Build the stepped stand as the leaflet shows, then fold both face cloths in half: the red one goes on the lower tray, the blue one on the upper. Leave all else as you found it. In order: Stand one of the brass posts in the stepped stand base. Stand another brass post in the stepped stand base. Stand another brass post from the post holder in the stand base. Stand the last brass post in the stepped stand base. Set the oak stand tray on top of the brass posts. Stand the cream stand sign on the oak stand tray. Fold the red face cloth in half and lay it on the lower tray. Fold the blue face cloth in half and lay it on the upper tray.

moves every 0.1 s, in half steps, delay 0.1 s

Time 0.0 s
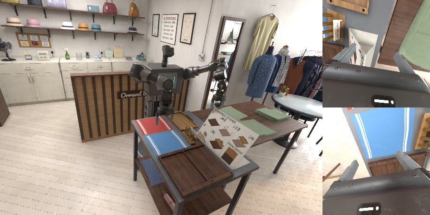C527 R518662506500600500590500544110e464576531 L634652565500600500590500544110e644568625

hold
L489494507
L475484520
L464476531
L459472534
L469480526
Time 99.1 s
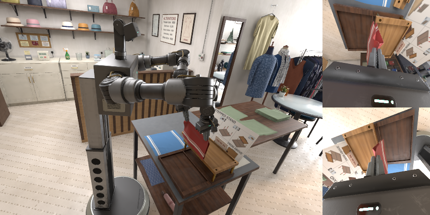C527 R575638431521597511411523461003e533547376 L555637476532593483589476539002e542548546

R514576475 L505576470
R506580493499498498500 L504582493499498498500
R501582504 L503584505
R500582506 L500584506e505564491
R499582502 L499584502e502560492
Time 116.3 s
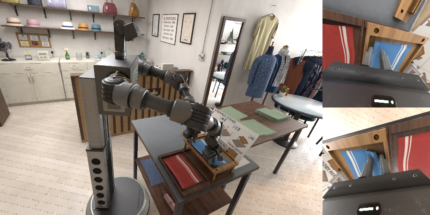C527 R592682434522597512413525457020e541578390 L570682478523597511587474542020e538583520

R495452496 L494450498500500500503
R493442496500500500503 L490444497
R485428494500500500510 L485430494500500500509
R467422484e481438459 L467424484e502442494
R445428473500500500514e472440446 L447426474502500501507e495430480
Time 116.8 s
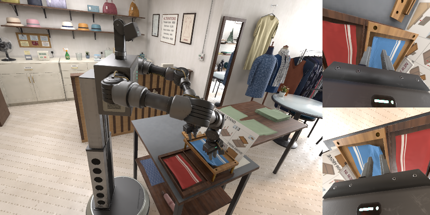C527 R590669433522597512413526458022e540570385 L568669477523597511587474542029e540574522

R431438465 L430436467e488434469
R425448463500500500504 L425446465500500500504e482434461
R438458469 L436458471500500500500e482444468
R454470478 L452470480
R474482488 L472484488
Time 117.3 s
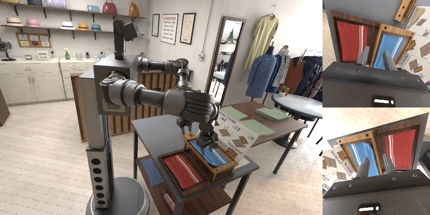C527 R576655425523596512413526458040e532558371 L554654470524596511587474542040e537559516

R488492497 L488494497
hold
R500500500
hold
hold
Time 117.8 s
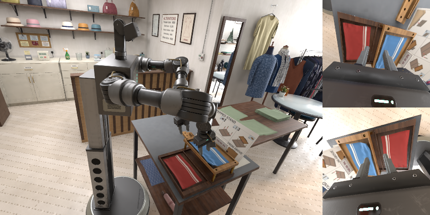C527 R572653424523597512413526458040e530556368 L550652469524597511587474542040e536557514

hold
hold
hold
hold
hold
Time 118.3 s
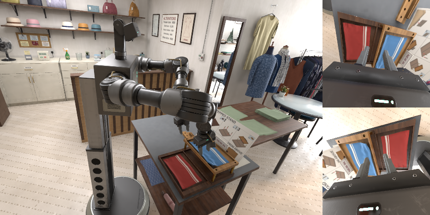C527 R572653424523597512413526458040e530556368 L550652468523597511587474542040e536557514

hold
hold
hold
hold
hold
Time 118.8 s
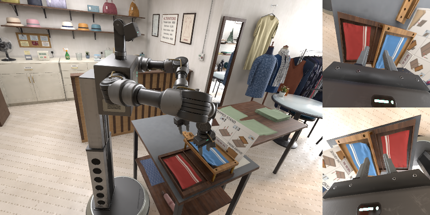C527 R572653424523597512413526458040e530556368 L550652468523597511587474542040e536557514

done
